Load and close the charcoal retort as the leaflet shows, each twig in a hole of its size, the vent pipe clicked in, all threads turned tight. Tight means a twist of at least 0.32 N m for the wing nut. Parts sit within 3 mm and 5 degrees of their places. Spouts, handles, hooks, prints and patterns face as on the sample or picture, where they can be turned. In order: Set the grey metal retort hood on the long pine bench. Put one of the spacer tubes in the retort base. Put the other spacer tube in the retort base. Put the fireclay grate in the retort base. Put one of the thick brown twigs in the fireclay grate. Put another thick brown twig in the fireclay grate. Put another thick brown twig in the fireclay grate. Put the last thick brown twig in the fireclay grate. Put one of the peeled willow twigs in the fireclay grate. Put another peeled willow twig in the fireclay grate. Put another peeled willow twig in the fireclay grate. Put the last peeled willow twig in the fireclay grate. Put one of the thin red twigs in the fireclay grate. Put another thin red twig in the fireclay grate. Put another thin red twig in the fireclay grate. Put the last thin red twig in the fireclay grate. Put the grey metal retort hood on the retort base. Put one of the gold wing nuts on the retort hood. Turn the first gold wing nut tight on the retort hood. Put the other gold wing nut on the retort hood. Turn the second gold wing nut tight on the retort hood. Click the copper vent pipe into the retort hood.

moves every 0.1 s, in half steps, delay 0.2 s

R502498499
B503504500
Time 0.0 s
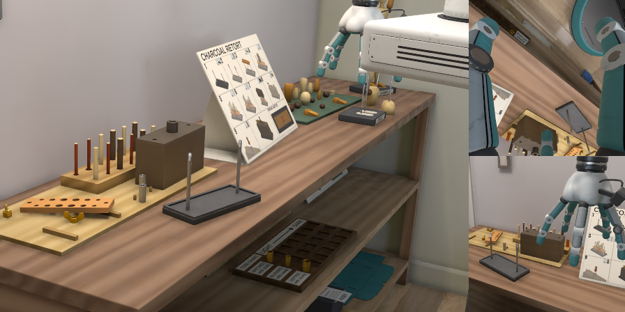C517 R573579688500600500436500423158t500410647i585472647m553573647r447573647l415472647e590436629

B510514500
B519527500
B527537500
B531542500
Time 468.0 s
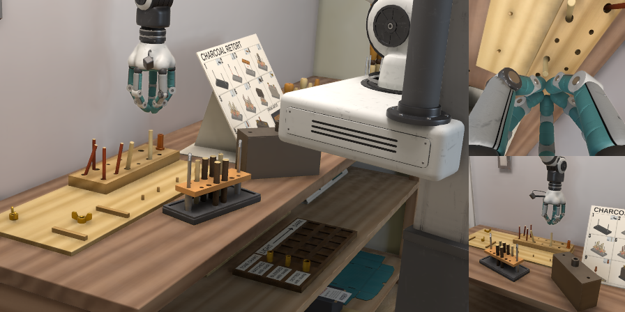C517 R456606686500600499440500580018t500482646i515494645m510513645r490513645l485495645e520491625

hold
R504502498
R504510500
R504522500
R505536502
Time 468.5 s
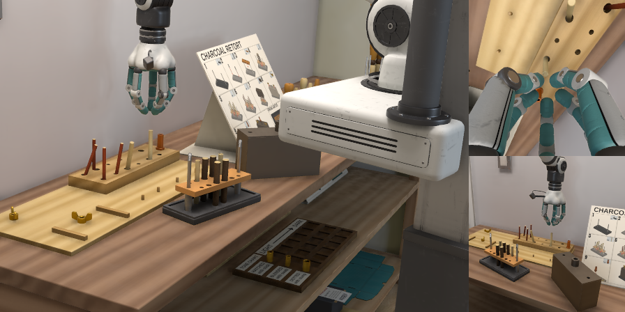C517 R456606685500600499440500580022t500481647i519494646m511515646r489516647l482494646e520491625

R504544500
R504544500
R502534499
R502524499
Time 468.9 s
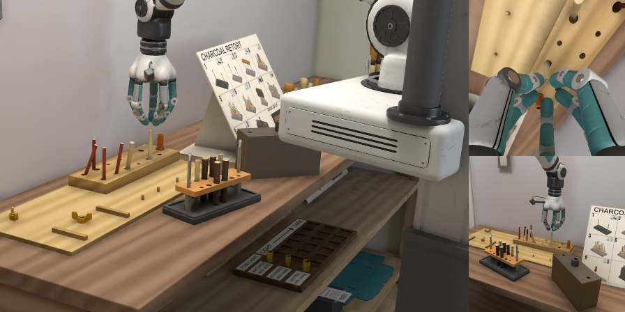C517 R457613686500600499440501580023t500481647i519494646m511515646r489516647l482494646e518494627

R502512499
hold
R503498501
Rt500502500i499500500m499499500r501499500l501501500
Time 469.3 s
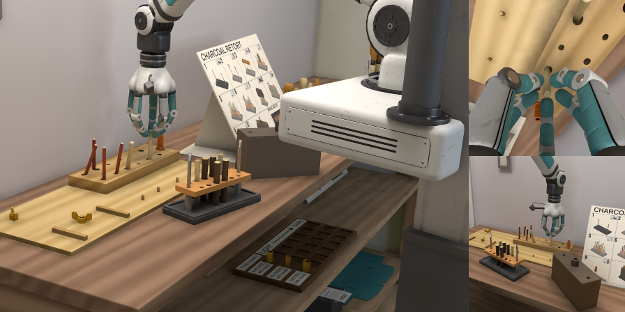C517 R457619686500600499440501580023t500481647i519494646m511515646r489516647l482494646e517498628

Rt500506500i495501500m497497500r503496500l504502500
hold
Rt500506500i495502500m497496500r503496500l505501500
Rt500506500i495502500m497496500r503496500l505501500
Rt500506500i495502500m497496500r503496500l505501500
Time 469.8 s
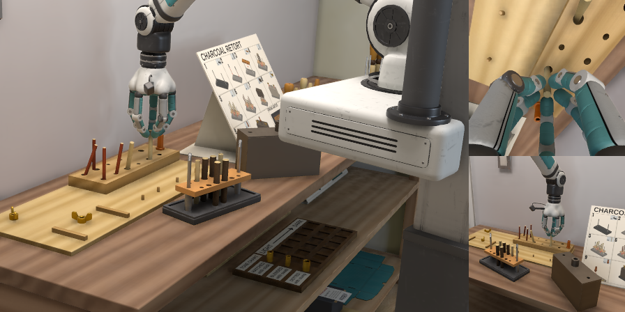C517 R457620686500600499440500580016t500485647i516495647m509513646r491513647l484495647e517498628

Rt500506500i495502500m497496500r503495500l505502500
Rt500501498i494502499m500499499r501499499l506502499
Rt500501498i492502501m500500499l506502500
Rt500505498i492502500m498497498r503496498l503501498
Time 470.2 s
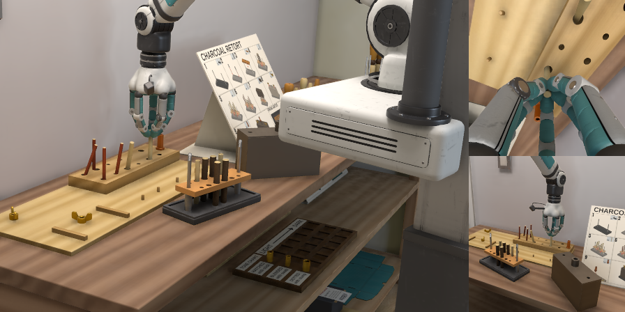C517 R457619686500600499440500580008t500490648i512497648m507511648r493510648l488496647e517498628

Rt500509497i491503493m494491495r506490495l508503494
Rt500513494i485505487m490486492r510485491l514504490
Rt500514492i482506484m489484489r512483488l517505488
Ri481505487l516505490
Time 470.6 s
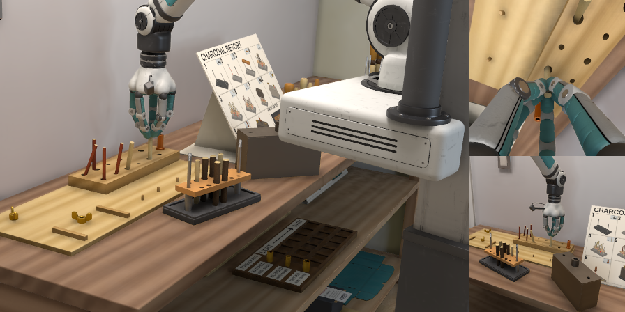C517 R457619686500600499440500580007t500491648i510497650m507511647r493510648l490497648e517498628

Ri483505489m490486490r511485489l516506490
Rt500510494i488503492m492490493r508489492l511504493
hold
R502496499
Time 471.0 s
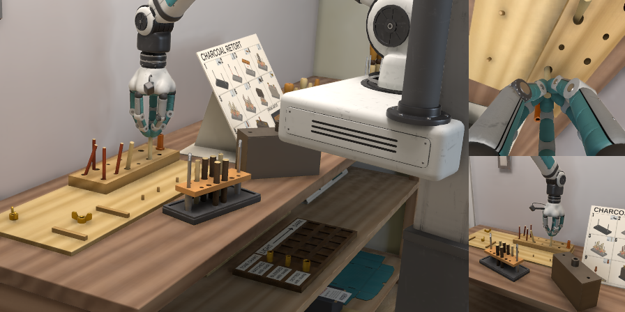C517 R457619686500600499440500580006t500492648i510498647m507510647r493510648l491497647e517498628

R502488499t500511494r509488492
R502478499
R502466499
R505456497
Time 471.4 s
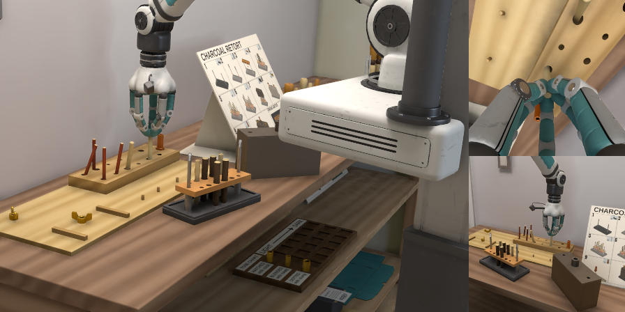C517 R457618686500600499440500580006t500491648i510498647m507510647r493510648l490497647e517496628

R511448486
R521446468500502500500
R534450445
R543456427500502500500i487502493l511506493
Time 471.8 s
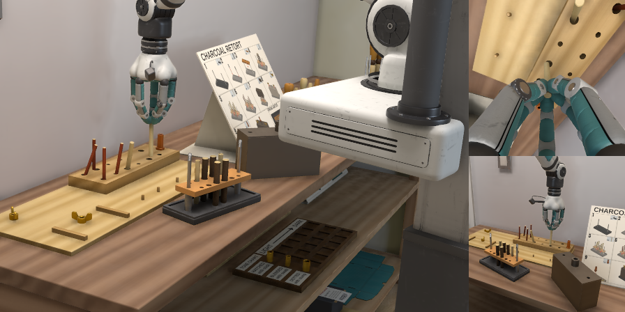C517 R458610685500600499440500580006t500491648i510498647m507510647r493510648l490497647e519491626

R550462417500504500500
R551468415t500512493i486502492m491488492r510488491
R552470414499504498500r510487491l512506492
R552470414497504499500t500513493i484502491m490487491r511486490l513506492
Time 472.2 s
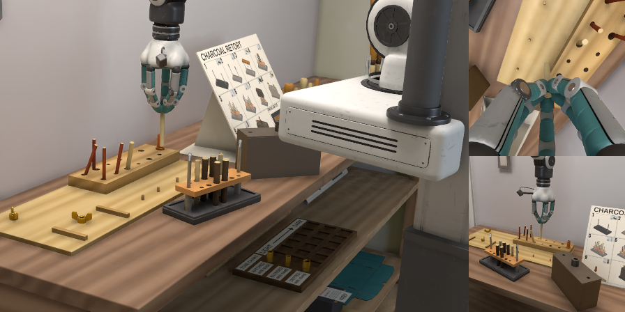C517 R466601670499600500441499581006t500491648i510498647m507510647r493510648l490497647e527476616

R552470414497504499500t500514492i484503490m489486490r511485489l514507491
R551472415500504500500i483503489m489486489l515507490
R551472415500504500500
R553474416497504499500i483503490
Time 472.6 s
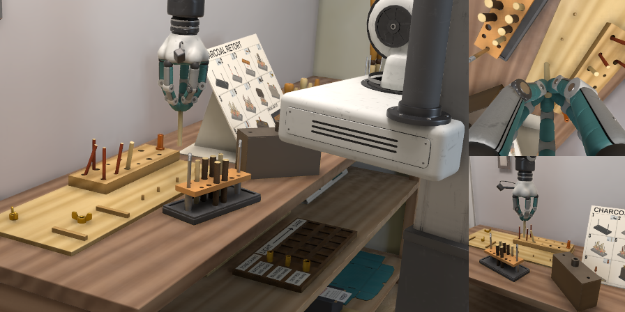C517 R477594651499600500444500583006t500492648i510498647m507510647r493510648l491497647e536463604

R551486419497504499500
R545502426
R534522445499502498500
R523536465
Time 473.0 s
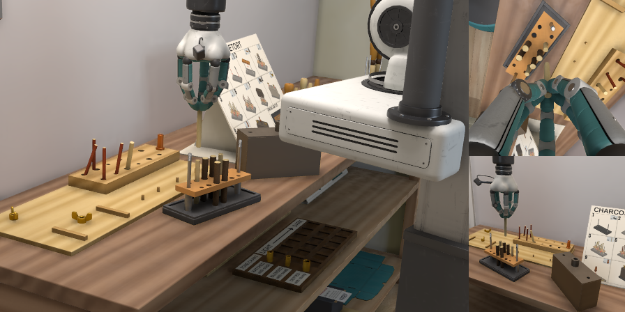C517 R487590633499600500446500584006t500492648i510498647m507510647r493510648l491497647e547455592

R512536483498502501500
R506526495
R504512500
hold
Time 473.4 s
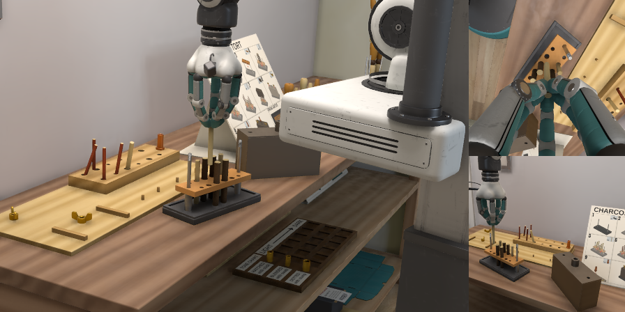C517 R492596624500600500447500585006t500492648i510498647m507510647r493510648l491497647e547454590

R502498499t500515491i484502490l514507491
hold
R503500501
R504508500503500501500
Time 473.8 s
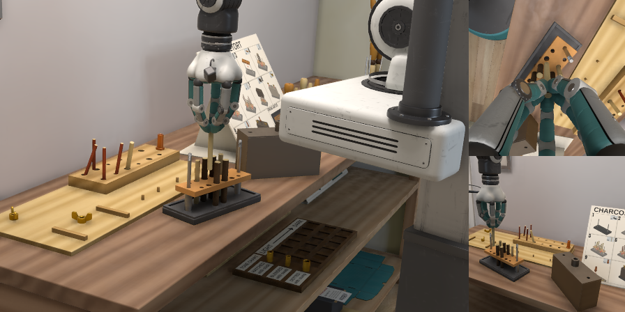C517 R493598624499600499448500585006t500492648i510498647m507510647r493510648l491497647e546455591

R506518499504500503500
R504528498
R503532501501500502500
R503530501
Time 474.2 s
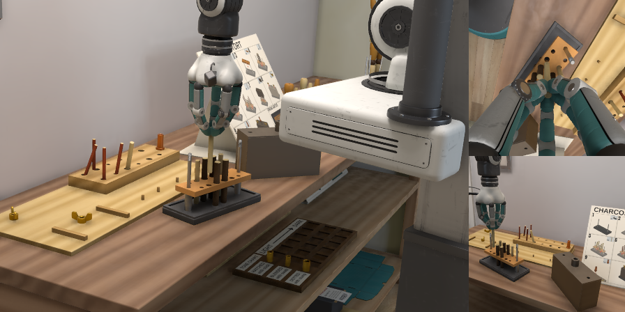C517 R493600623499600501448499585006t500492647i510498647m507510647r493510648l491497647e545455591

R504524500
R504524498
R502532499
R503542501
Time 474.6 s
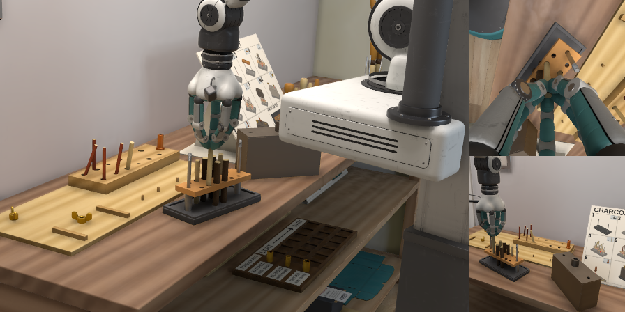C517 R493607624498600501448498585006t500492647i510498647m507510647r493510648l491497647e540458594

R503546501i484502491m488487490r512485489l514508491
R503536501
R502522499
hold
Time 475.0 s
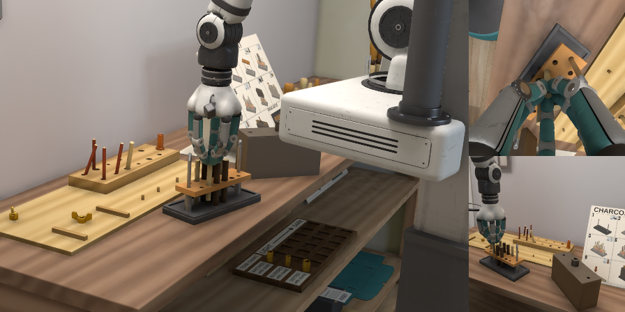C517 R493616623498600501448498585006t500492647i510498647m507510647r493510648l491497647e534462598

hold
hold
R503500501t500512493i488501493m491490492r509488491l510506493
Rt500504498i496500498m497496498r503496498l504502498
